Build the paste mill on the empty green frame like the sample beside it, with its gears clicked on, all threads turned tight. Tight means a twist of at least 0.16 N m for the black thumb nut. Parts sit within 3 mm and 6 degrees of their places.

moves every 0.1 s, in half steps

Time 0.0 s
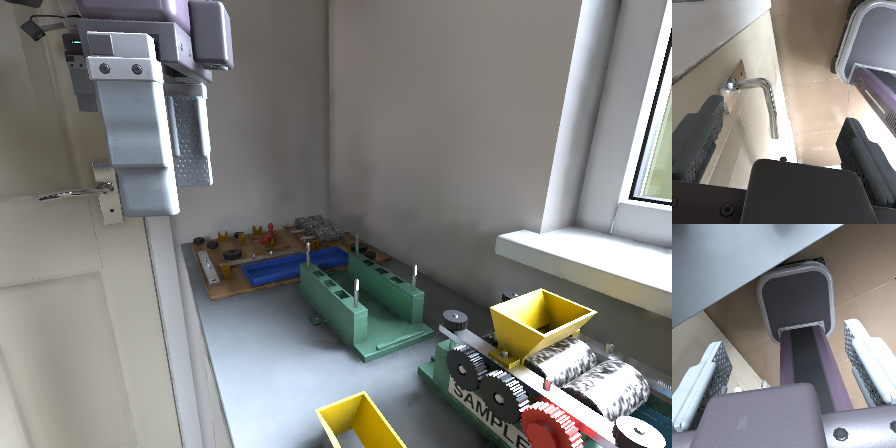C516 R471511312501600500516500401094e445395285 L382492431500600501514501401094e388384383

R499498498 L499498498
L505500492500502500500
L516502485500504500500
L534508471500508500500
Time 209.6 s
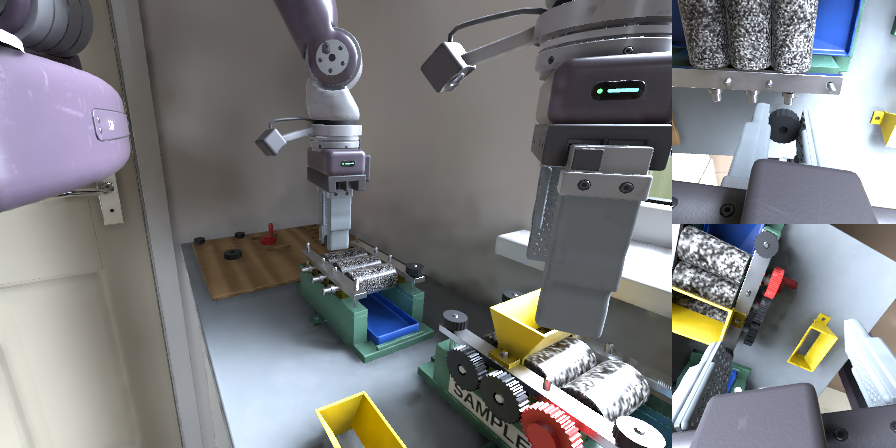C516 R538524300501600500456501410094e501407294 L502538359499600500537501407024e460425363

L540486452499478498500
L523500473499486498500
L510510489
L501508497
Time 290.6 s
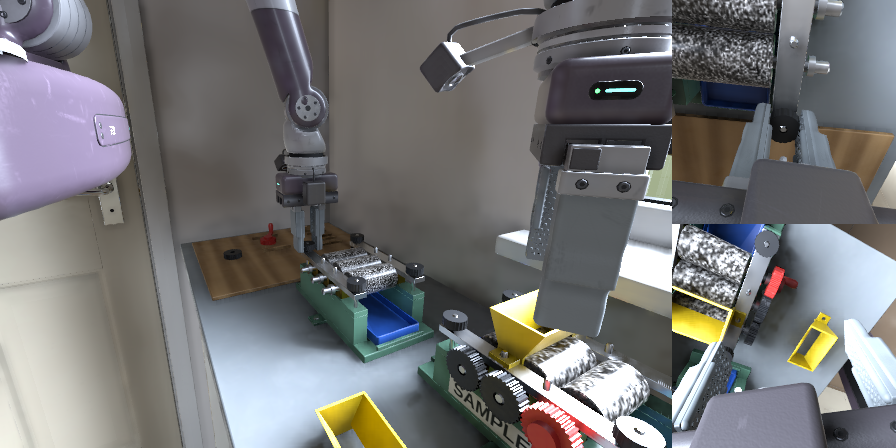C516 R537524301501600500456501410094e502406294 L489551388500600501404500471023e460430382

L498496497497608499500
L498496497498608501500
L498496497498608501500
L498496497498606501500
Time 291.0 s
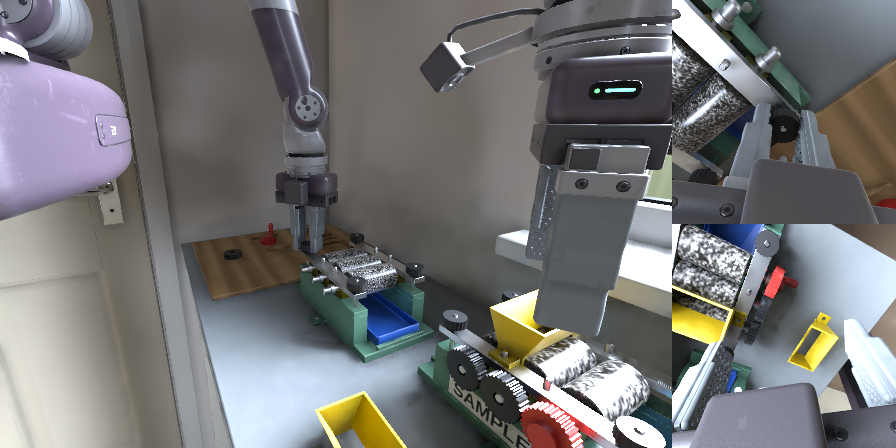C516 R538524301501600500456501410094e502406294 L489551388500600500409500541023e460430382

L498496497498598501500
L498496497498582501511
L496496498498548501500
hold
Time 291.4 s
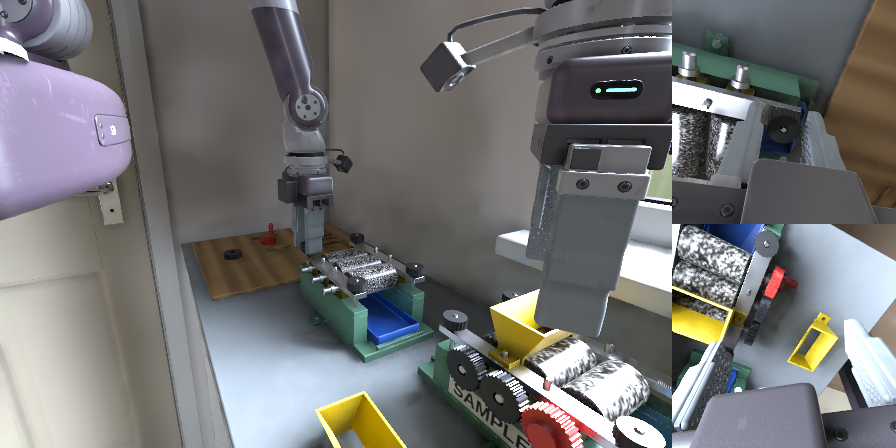C516 R538524300501600500456501410094e502406294 L489550388500600500447500585034e460430382

hold
L498500501500500500500
hold
hold
hold
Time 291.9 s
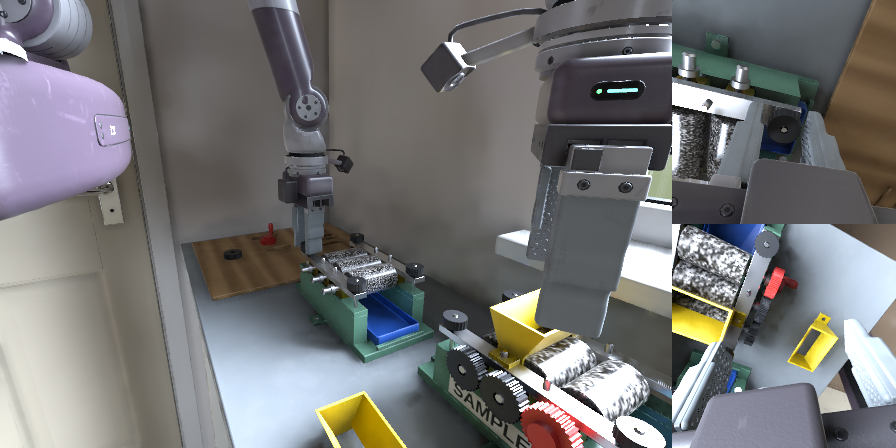C516 R538524300501600500456501410094e502406294 L489550388500600500447500585034e460430382

L497498499500464500500
L497498499500428500500
L498498501500408500500
L498498501502398499500
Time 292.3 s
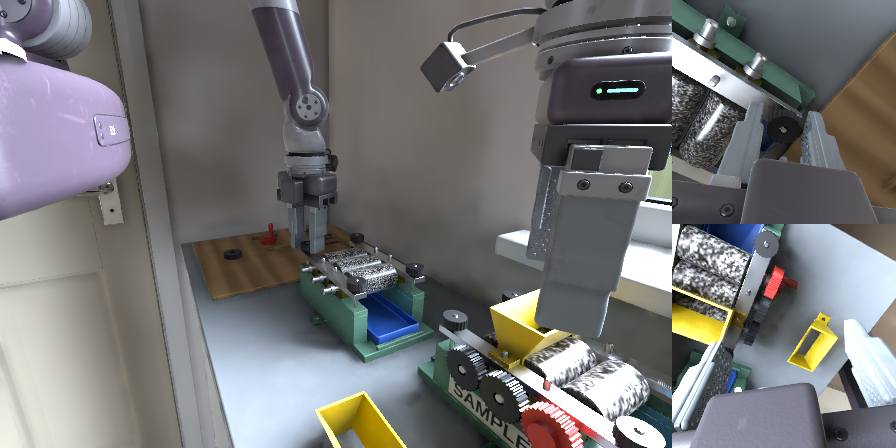C516 R538524300501600500456501410094e502406294 L489550388500600500415500553034e460430382

L497498499502394499500
L497498499500392500500
L498500501500390500500
L498500501500390500500
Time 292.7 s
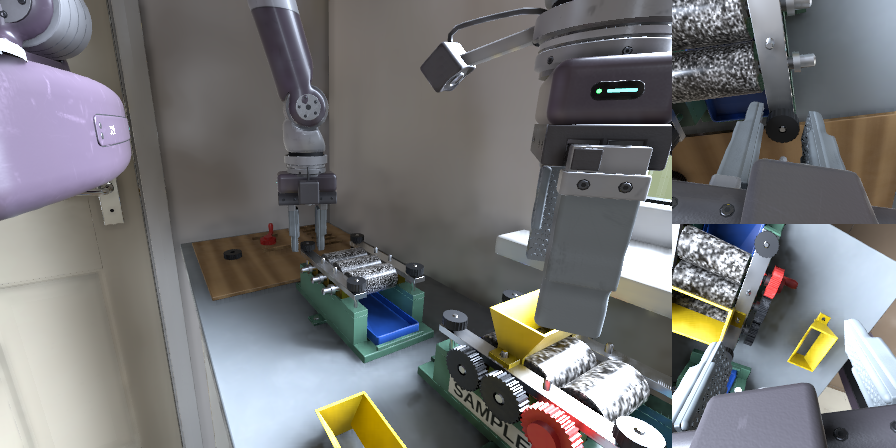C516 R538524300501600500456501410094e502406294 L489550388500600500404500474034e460430382

L497498499500392500500
L497498499501392502500
L497498499501392502500
L498498501502390499500
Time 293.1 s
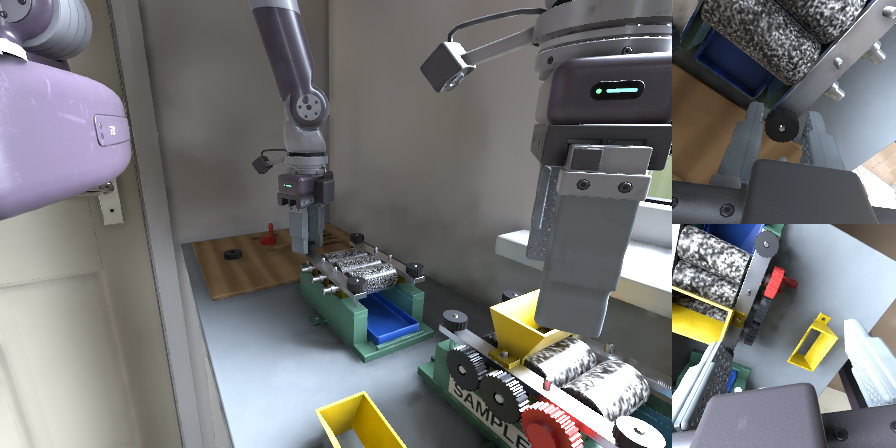C516 R538524300501600500456501410094e502406294 L489550388500600500454500411034e461430382

L498498501502392499500
L497500499500392500500
L497500499500392500500
L498498501500394500500
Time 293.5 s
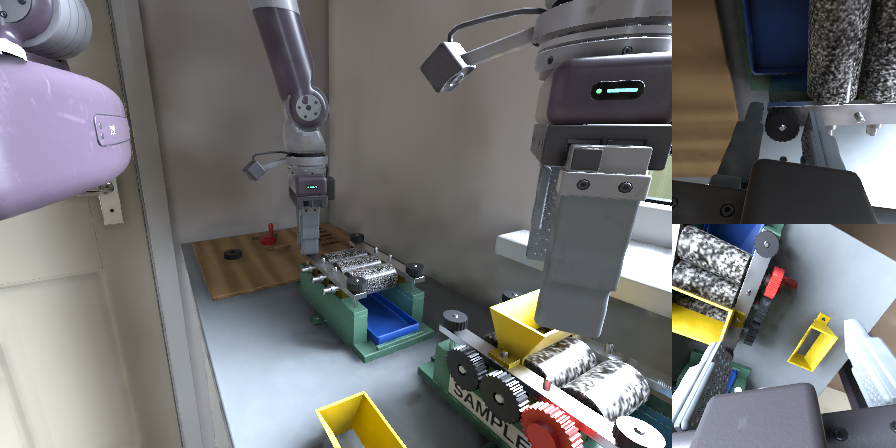C516 R538524300501600500456501410094e502406294 L489550388500600500535500406034e461430382

L498498501500392500500
L497498499502390499500
L497498499502392499500
L497498499500392500500
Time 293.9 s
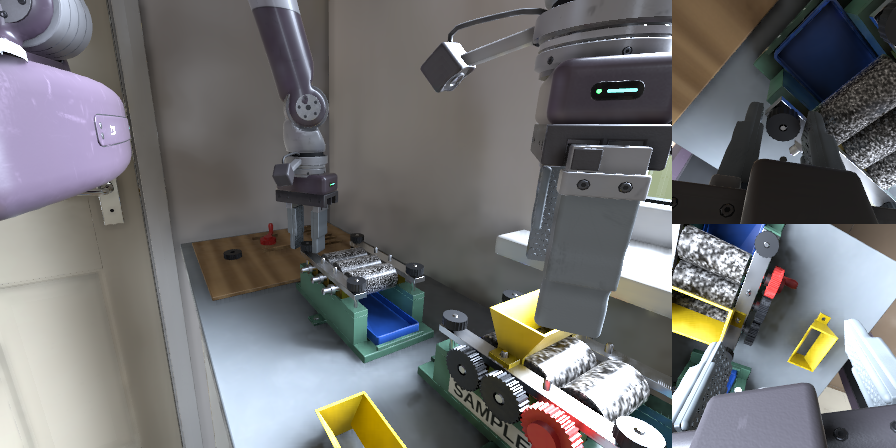C516 R538524300501600500456501410094e502406294 L489550388500600500592500462034e461430382

L497498499500392500500
L498498501500390500500
L498500501502390499500
L497500499502392499500
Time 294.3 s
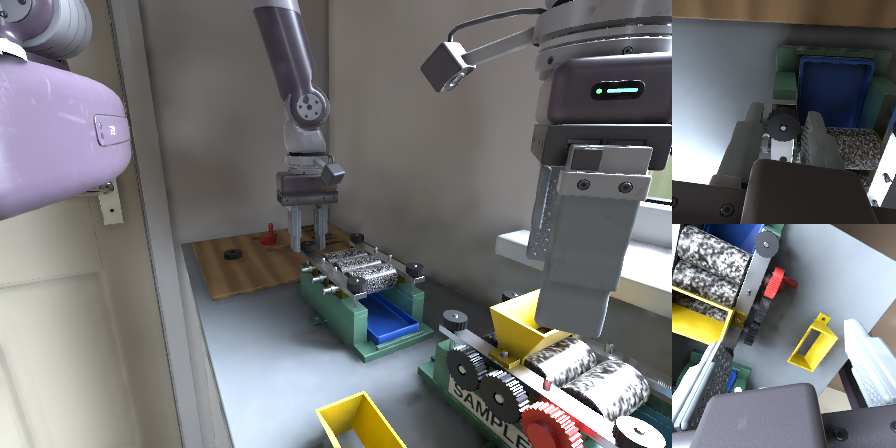C516 R538524300501600500456501410094e502406294 L489550388500600500590500543034e461430382

L497498499500392500500
Re500498500 L497498499500394500500e494504499
L497498499502404499500
L498498501502418499500
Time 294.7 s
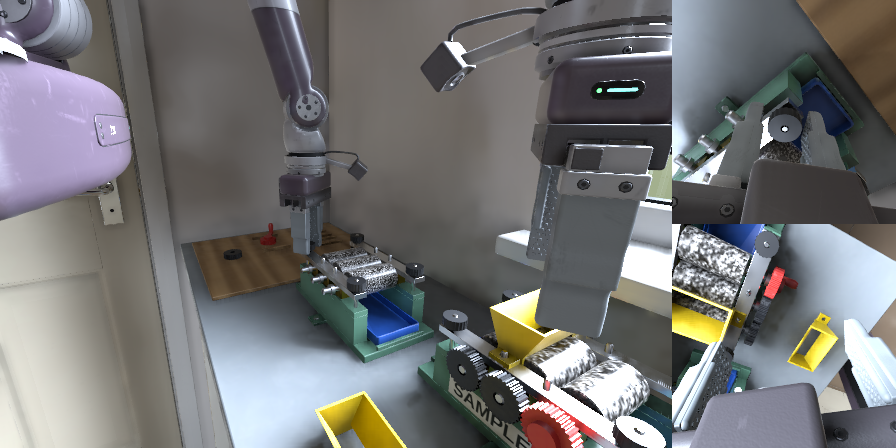C516 R538524300501600500456501410094e502406294 L489550388500600500533500594034e460430382

L498498501500452500500
hold
hold
L497500499500500500479
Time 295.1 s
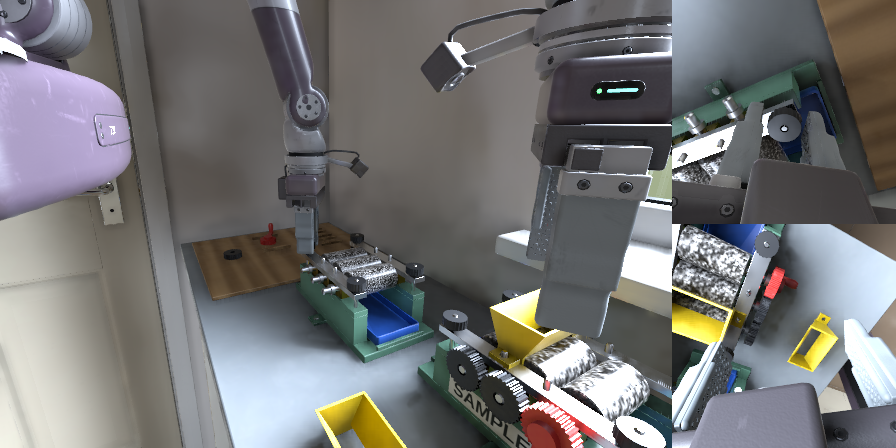C516 R538524300501600500456501410094e502406294 L489550388500600500512500599034e460430382

hold
hold
hold
L497498499500506500500
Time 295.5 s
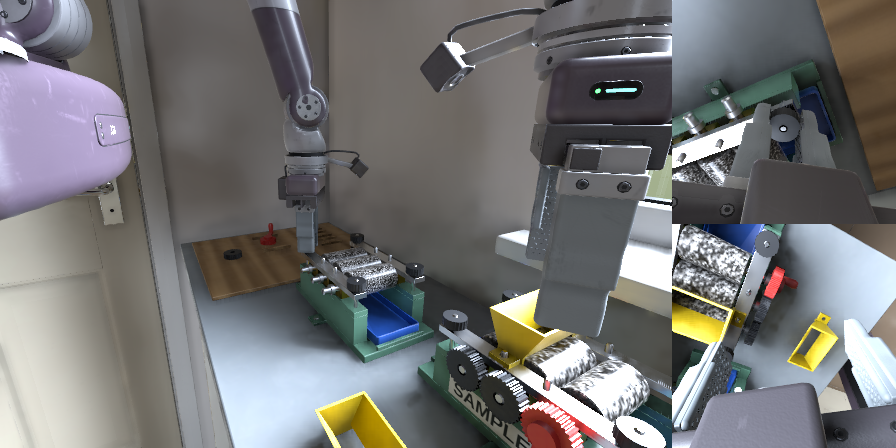C516 R538524301501600500456501410094e502406294 L489550388500600500512500599023e460430382

L497498499500536500500
L496498498500568500500
L496498498500592500500
L497498499498602501500
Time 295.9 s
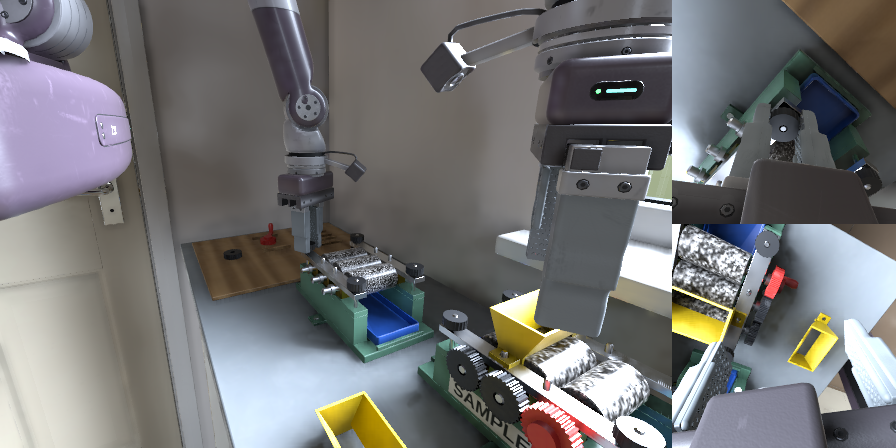C516 R538524301501600500456501410094e502406294 L489550388500600500563500578023e460430382

L497498499498608501500
L497498499497608499500
L497498499497608499500
L497498499498608501500
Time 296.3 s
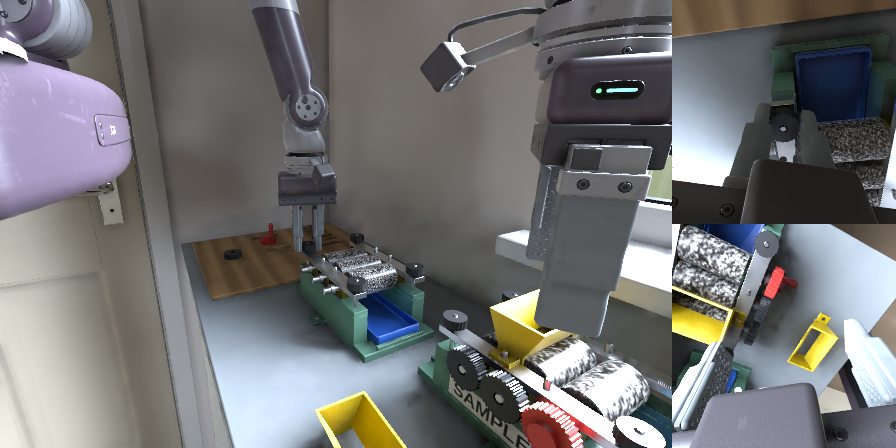C516 R538524300501600500456501410094e502406294 L489550388500600500598500517023e461430382

L497498499498608501500
L497498499498610501500
L497498499500610500500
L497498499500610500500
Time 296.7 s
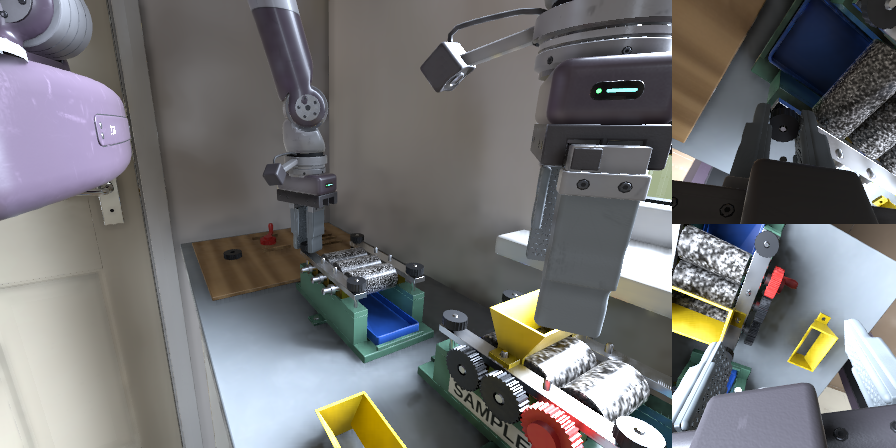C516 R538524300501600500456501410094e502406294 L489550388500600500572500431023e461430382

L497498499498608501500
L499498498498608501500
L499498498500608500500
L499498498500610500500
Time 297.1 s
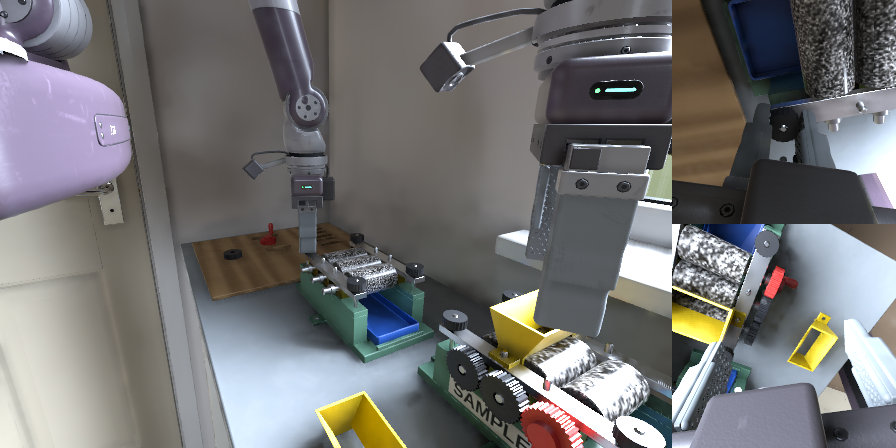C516 R537524301501600500456501410094e502406294 L489551388500600500499500400023e461430382

L499498498500608500500
Re501500502 L499498498500610500500e494502499
L499498498498608501500
L499498498497608499500
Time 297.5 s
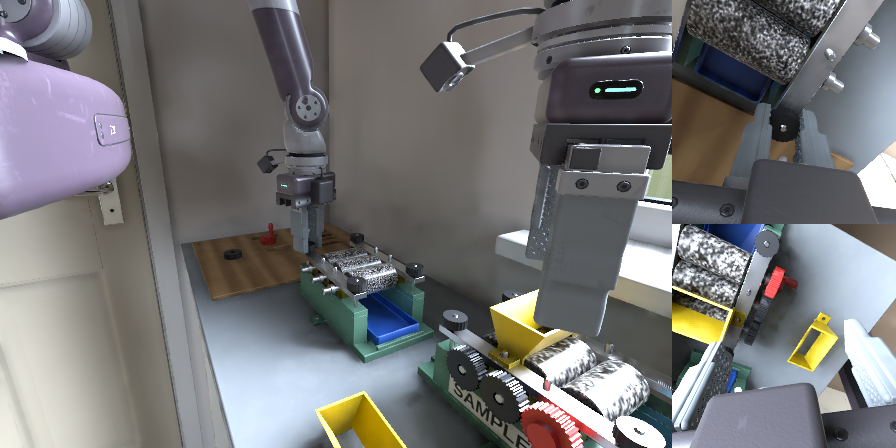C516 R537524301501600500456501410094e503406294 L489551388500600500425500433023e460430382

L499498498497608499500
L498498497498610501500
L498498497500608500500
L498498497497608499500
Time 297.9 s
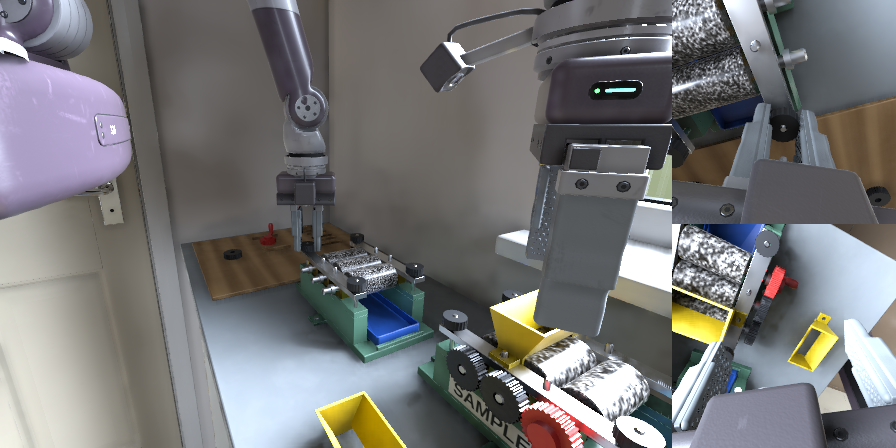C516 R538524301501600500456501410094e503406294 L489551388500600501401500511023e461430382

L498498497498606501500
L498498497500606500500
L498498497498598501500
L498496497498582501511
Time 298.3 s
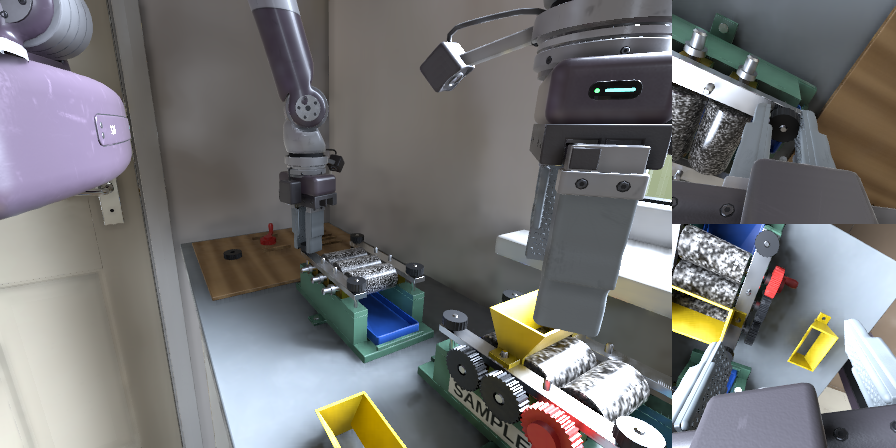C516 R537524301501600500456501410094e502406294 L489551388500600500435500576024e461430382

L496496498498548501500
L497498499
hold
hold
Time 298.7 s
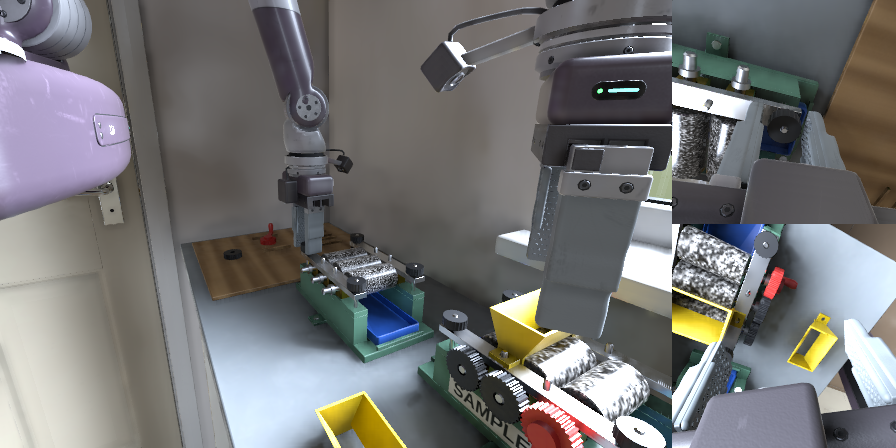C516 R538524300501600500456501410094e503406294 L489550388500600500447500585034e461430382

hold
L498498501500466500500
L499498498502428499500
L497498499502408499500
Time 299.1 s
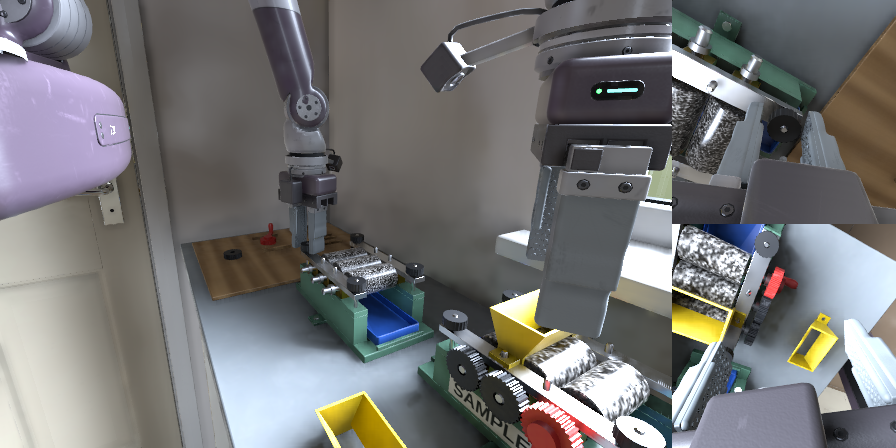C516 R538524300501600500456501410094e503406294 L489550388500600500420500561034e461430382

L497498499500396500500
L498498501500392500500
L498498501502390499500
L497498499502390499500
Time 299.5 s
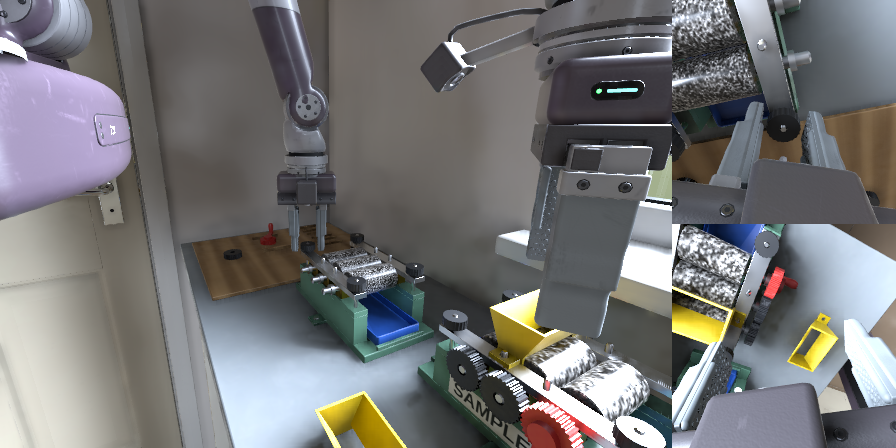C516 R538524300501600500456501410094e503406294 L489550388500600500401500483034e461430382

L497500499500392500500
L497500499500392500500
L498498501500390500500
L497498499500392500500
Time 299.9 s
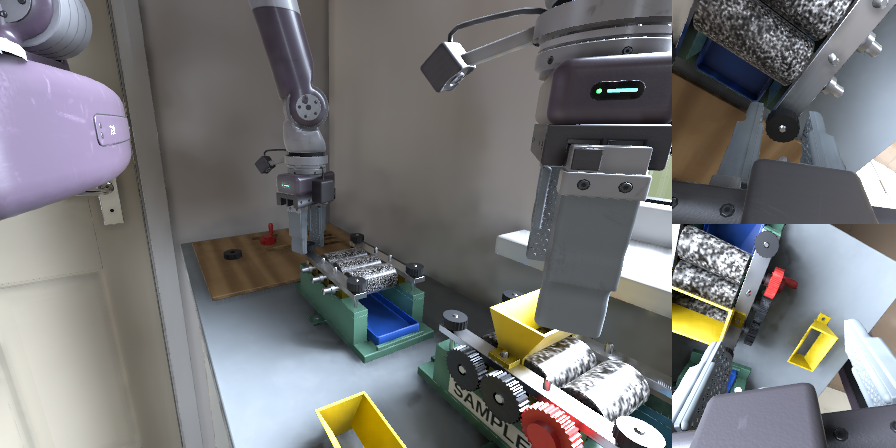C516 R538524300501600500456501410094e503406294 L489550388500600500446500416034e461430382

Re500500500 L496498501500392500500e494504499
L497498499500392500500
L498498501500392500500
L498498501500392500500
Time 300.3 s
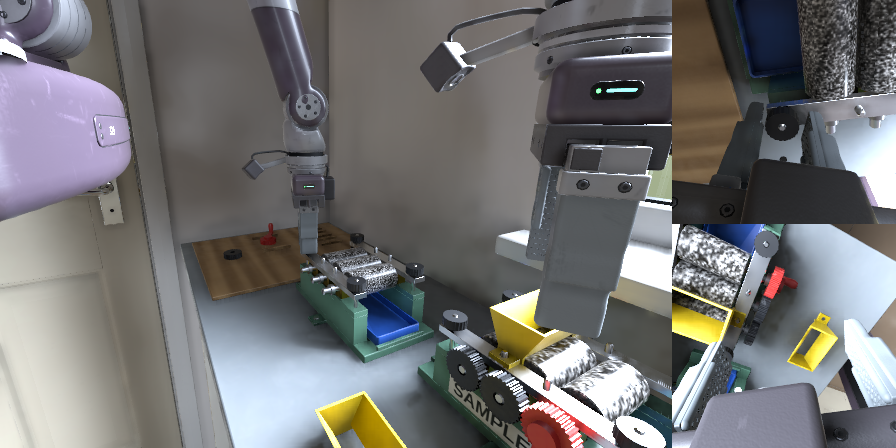C516 R537524300501600500456501410094e502406294 L489550388500600500525500403034e460430382

L497500499501392502500
L497500499501392502500
L497498499502392499500
L497498499502392499500
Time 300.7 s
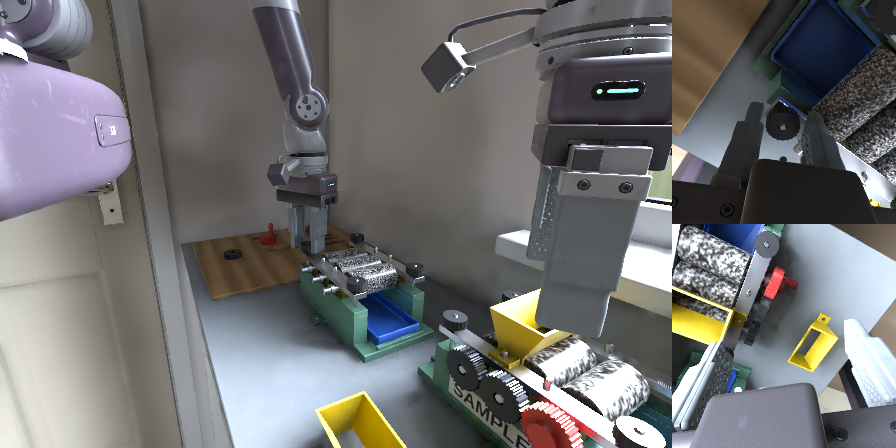C516 R538524300501600500456501410094e503406294 L489550388500600500588500453034e461430382

L498498501500392500500
L498498501500390500500
L498500501502390499500
L497500499502392499500
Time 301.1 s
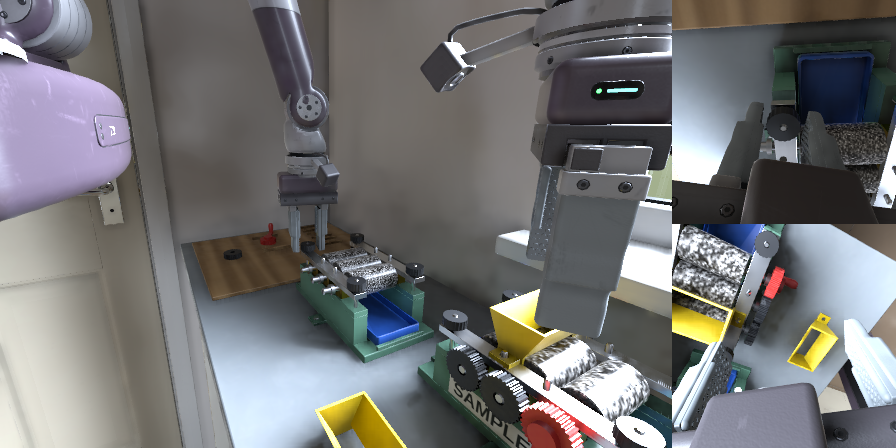C516 R538524300501600500456501410094e502406294 L489550388500600500597500524034e461430382

L497498499500392500500
L497498499500392500500
L498498501502394499500
L498498501502402499500
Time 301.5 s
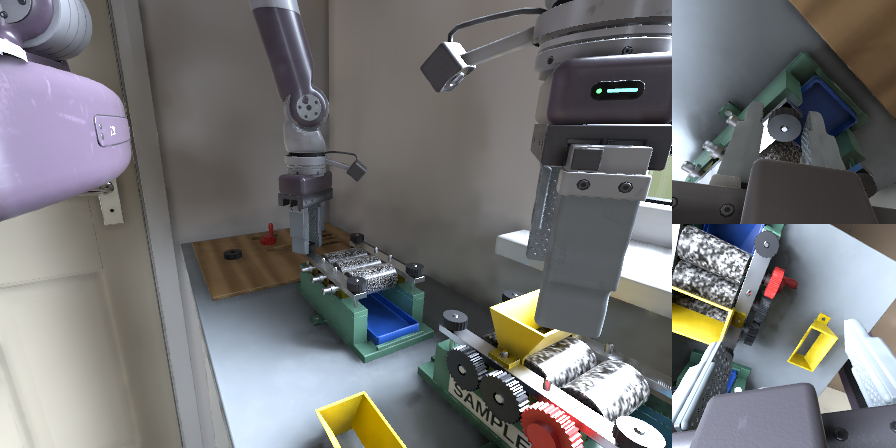C516 R538524300501600500456501410094e502406294 L489550388500600500541500591034e461430382

L497498499502418499500
L497498499500452500500
L497498499500486500500
hold
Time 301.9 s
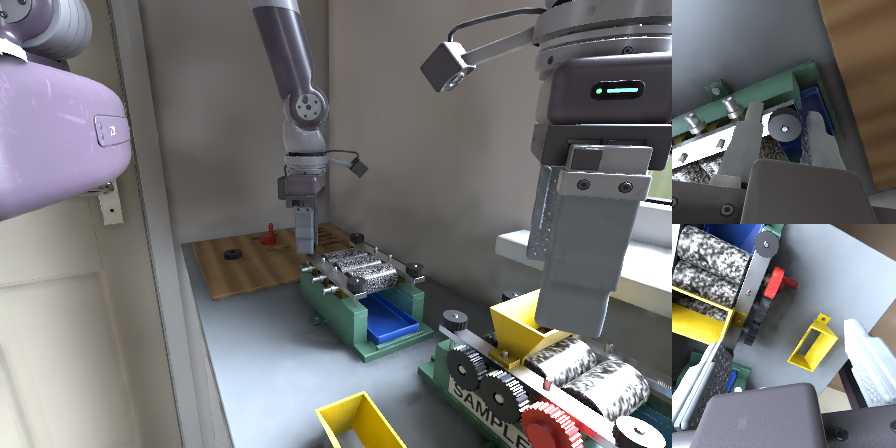C516 R538524300501600500456501410094e502406294 L489550388500600500512500599034e461430382

L498500501500500500479
hold
hold
hold
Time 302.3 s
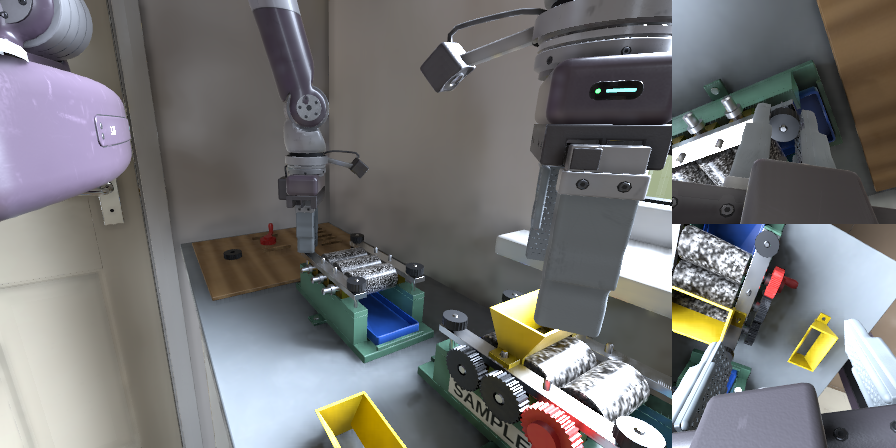C516 R538524301501600500456501410094e503406294 L489550388500600500511500599023e461430382

L497498499500506500500
L497498499500532500500
L497498499500562500500
L499498498500582500500
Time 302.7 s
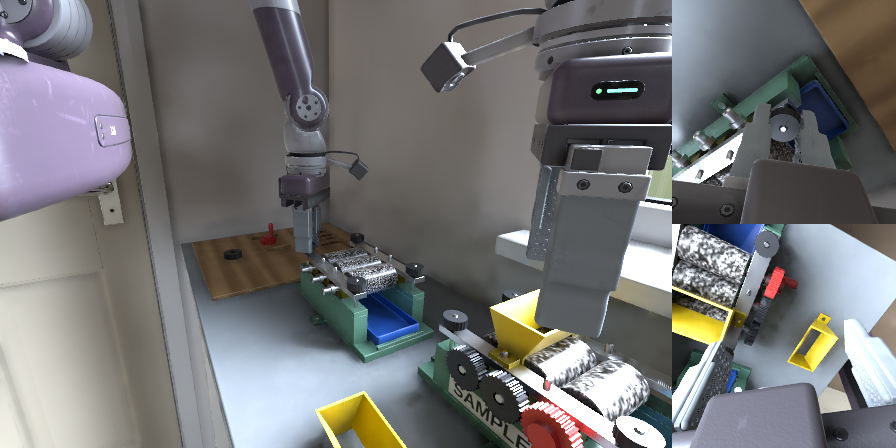C516 R538524300501600500456501410094e502406294 L489550388500600500543500590023e461430382

L499498498499592498500
L499498498497596499500
L497498499498598501500
Re503502501 L497498499498598501500e494504499
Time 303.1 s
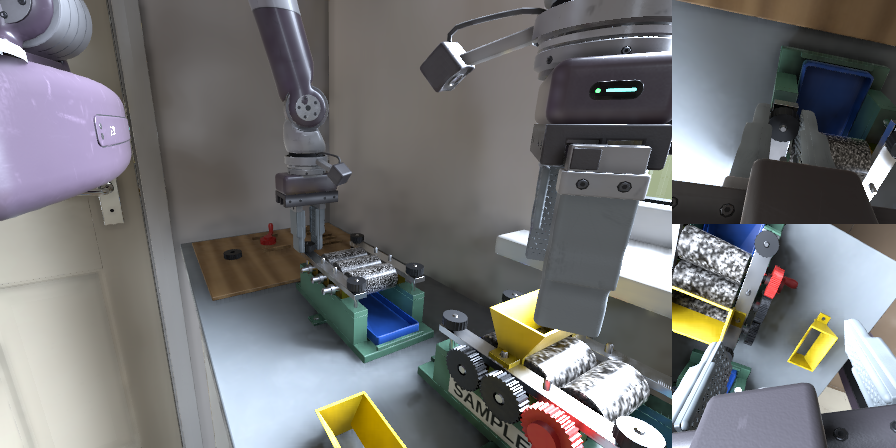C516 R538524300501600500456501410094e502406294 L489551388500600500592500538023e461430382

L496498498498598501500
L496498498498598501500
L496498498498596501500
L496498498498598501500
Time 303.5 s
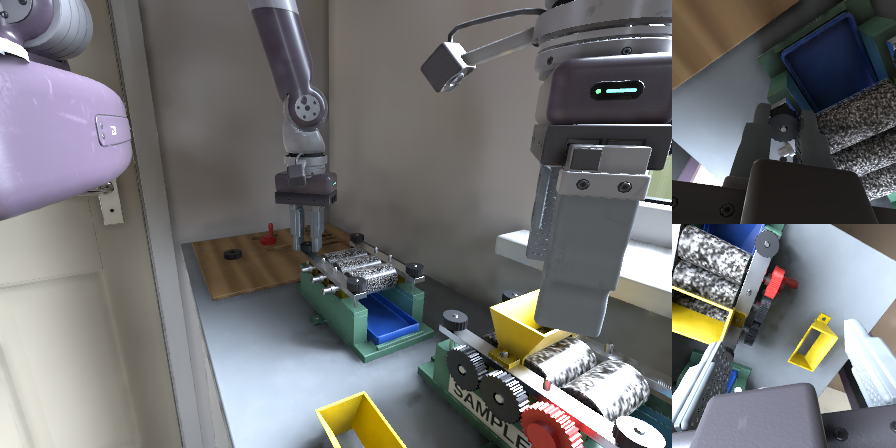C516 R538524301501600500456501410094e503406294 L489551388500600501594500465023e460430382

L496498498498598501500
L497498499498598501500
L497498499498598501500
L497498499499596503500
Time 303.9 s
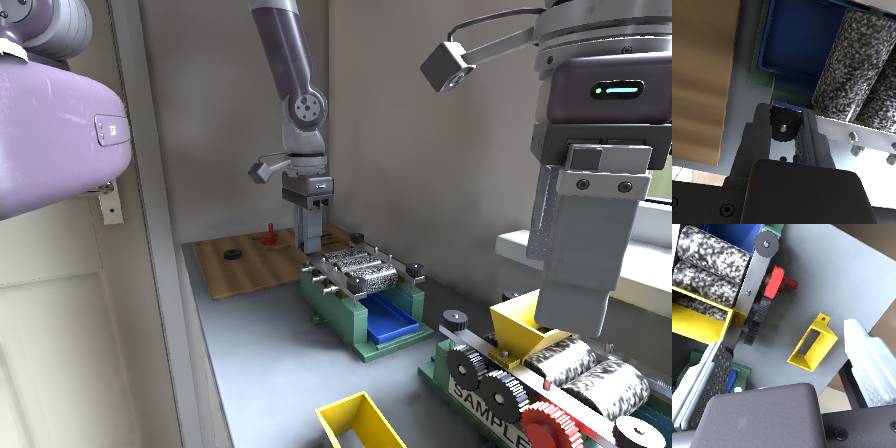C516 R537524300501600500456501410094e503406294 L489551388501600500545500411023e460430382

L497498499499596503500
L497498499498588501500
L499496498500578500500
L497496499500570500500
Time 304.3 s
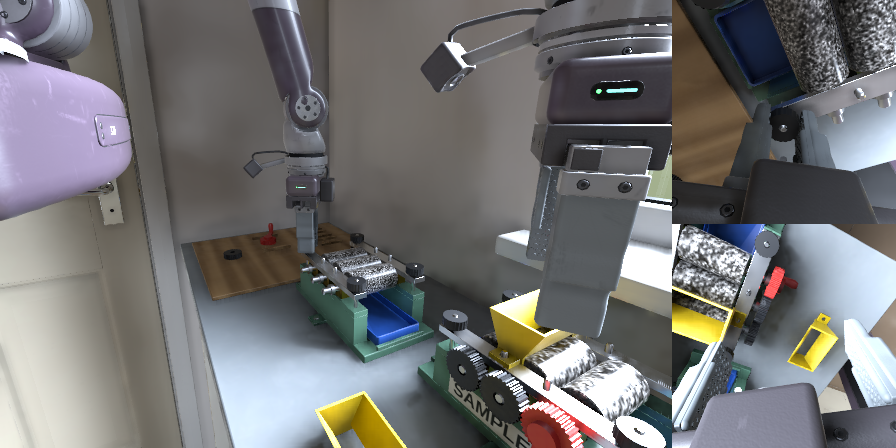C516 R538524301501600500456501410094e503406294 L489551388500600500482500402023e461430382

L497496499498562501500
L497496499500550500500
L499496498500536500500
L499496498498518501500
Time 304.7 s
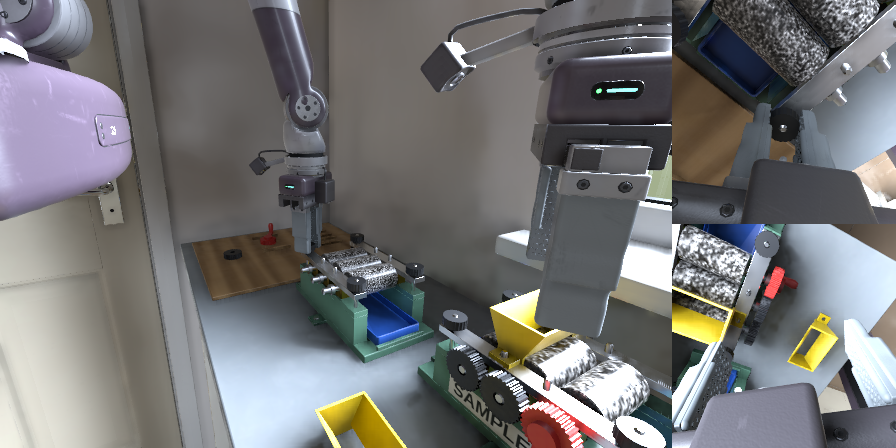C516 R538524301501600500456501410094e503406294 L489551388500600500452500412023e461430382

hold
L497496499500502500500
hold
hold
L499496498500514500500
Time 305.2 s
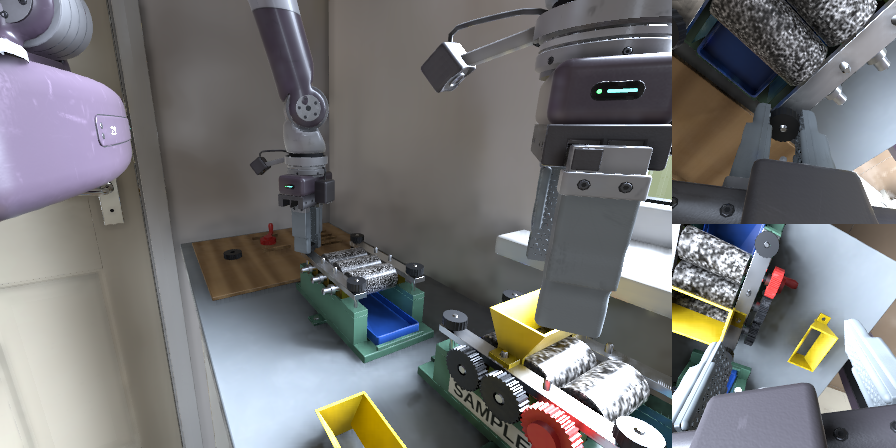C516 R538524300501600500456501410094e503406294 L489551388500600500451500413023e461430382

L499496498500524500500
L499496498500518500500
hold
hold
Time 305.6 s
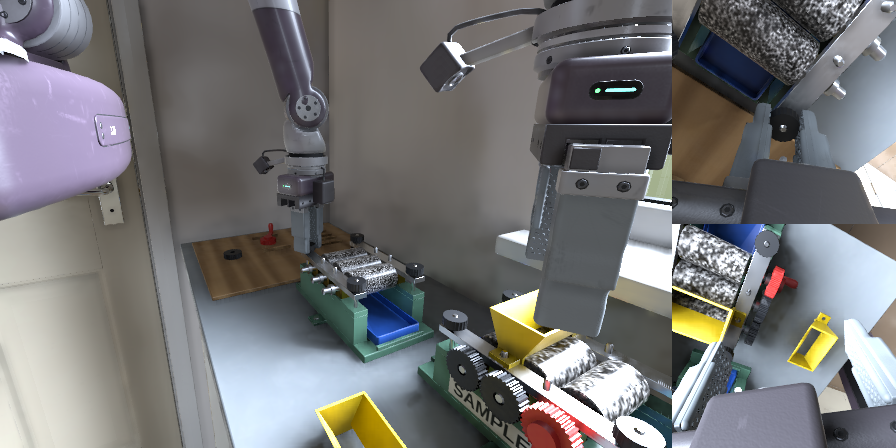C516 R538524301501600500456501410094e503406294 L489551388500600501442500419023e461430382

R489508502500492500500 L497496499500502500511
R477518505500484500500
R467528507500474500500
R459536510500468500500 L497498499
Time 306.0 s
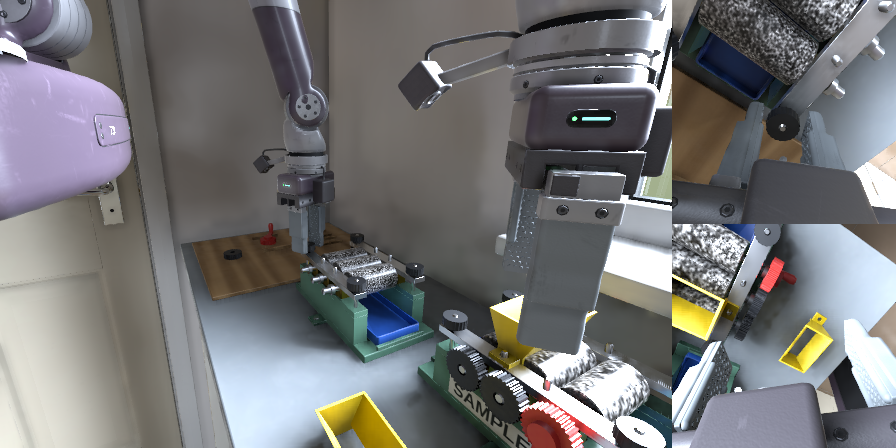C516 R535527301501600500464501407094e504408296 L489550388500600501441500419034e461429382

R454538511500466500500 L497488499
R456538510500464500500 L497476502
R456538510502464499500 L489470509500490500500
R454540511502464499500 L483470521500478500500
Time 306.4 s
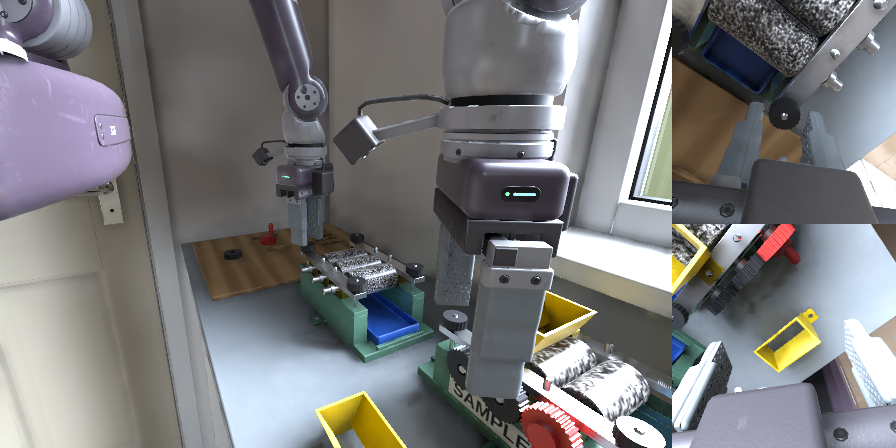C516 R524538304500600501494501400094e506413299 L488546389500600501444501417034e459426382

R456540512500466500500 L478478529500470500500
R456538512500466500500 L476486533500466500500
R456538512500464500500 L474488534500466500500
R456540510502464499500 L474488534500466500500
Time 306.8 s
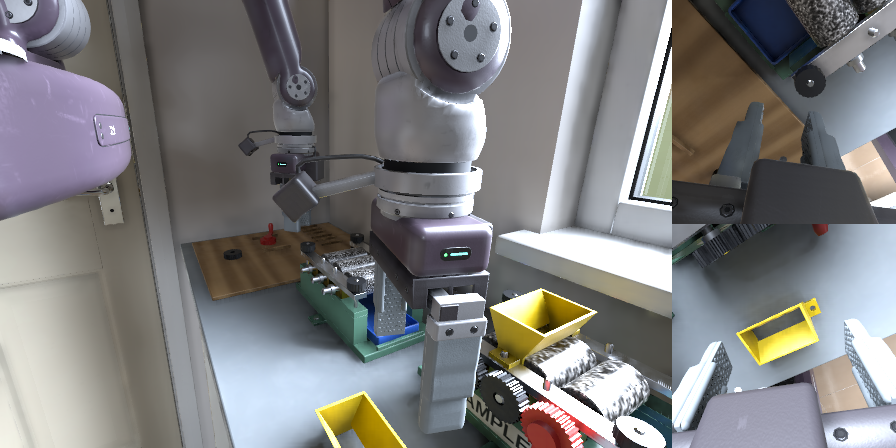C516 R515547306500600500521500402094e509420304 L484542396500600500465500406034e455422386

R456540510502466499500 L475488531500466500500
R458538509500468500500 L476486533500466500500
R471534507500478500500 L476486533501466502500
R485528503501488502500 L476488533501466502500
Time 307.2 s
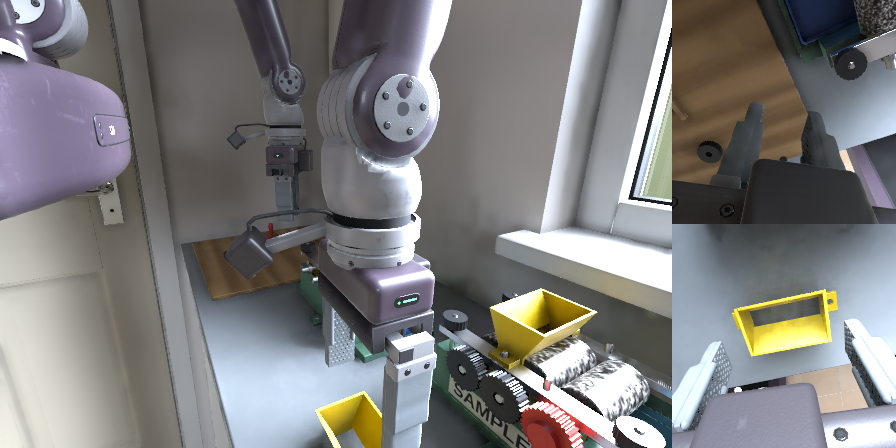C516 R507555308500600500541500409094e511429310 L479540402500600500488500401034e451420391

R494514499e379520455 L476488533500466500500
Re376508452 L475488531500466500500
Re374504453 L475488531501466502500
Re374504453 L476488533501466502500
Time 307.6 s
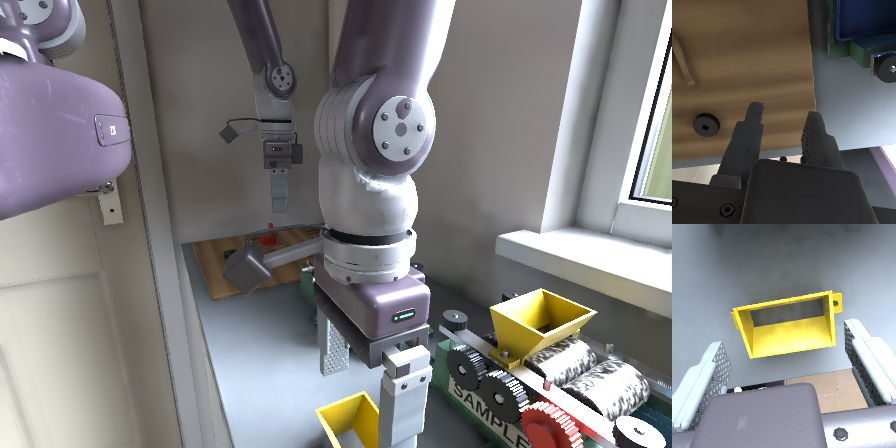C516 R506558308500600501544501410094e512431310 L473537411500600500517500402034e447418395

Re374506453 L476488533500466500500
Re374506453 L475488531500468500500
Re372506455 L479490526501472502500
Re372506455 L484492520503478501500
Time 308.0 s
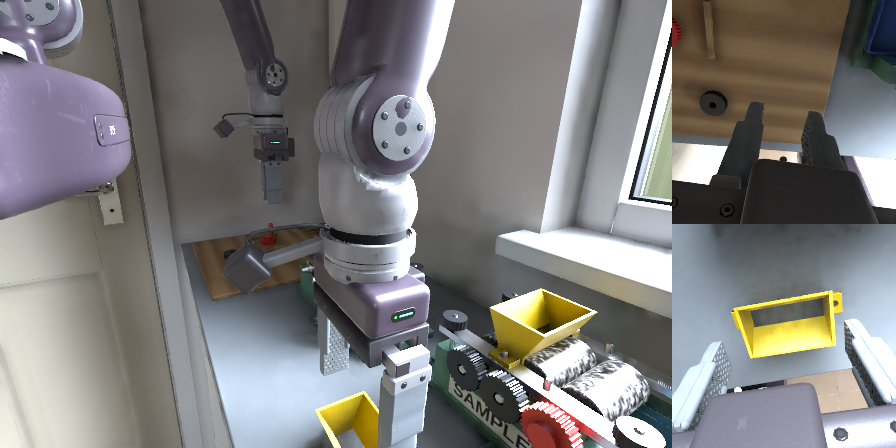C516 R506558309500600501544501410094e512431310 L468535418500600499541500409034e443416399

Re372506455 L492494510
Re374506453 L497496502500498500500
Re374506453 L497498499
Re374506453
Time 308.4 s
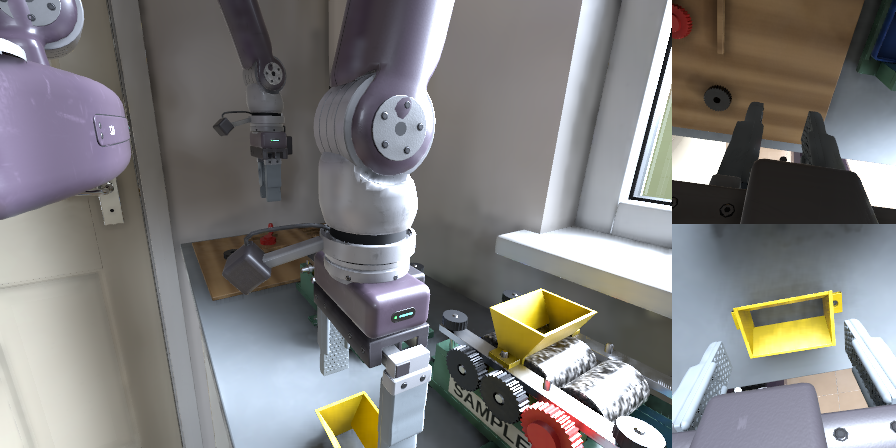C516 R506558309500600501544501410094e512431310 L468535419500600500545500411034e442416399

Re374506453
Re374506453
Re374506453
Re374506453
Re374506453
Re374506453 L499498498
Re374506453
Re374506453
Re374506453
Re374506453
Re374506453
Re374506453
Re374506453
Re374506453
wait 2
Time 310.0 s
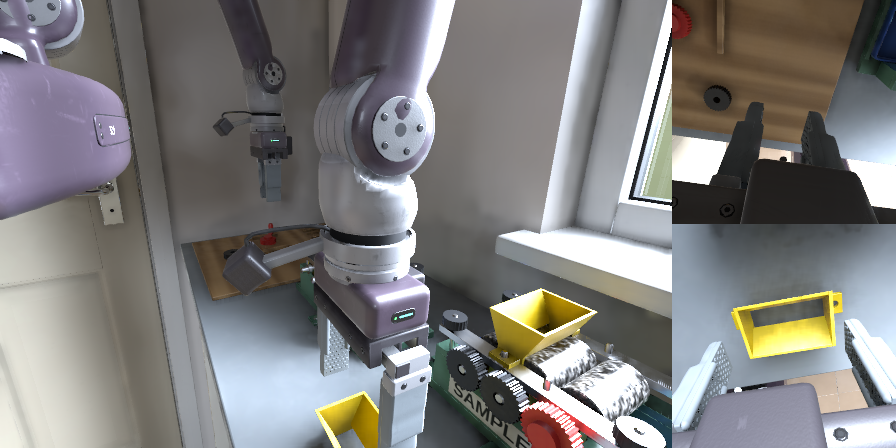C516 R506558309500600501544501410094e512431310 L468535419500600500545500411034e442416399

R499510498
R501524497
R501536497
R501542497
